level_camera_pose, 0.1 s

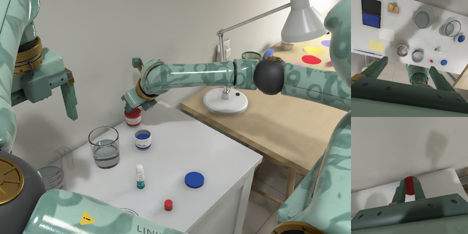R -133 608 855, -43 78 45, 71 -1 70, 20. L -222 351 431, 0 100 0, 68 0 73, 110. Camera 676, 0 60 80, 100 0 0
R467652464457578545571499570020 L445588358500600500568500573110

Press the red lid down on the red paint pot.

hold
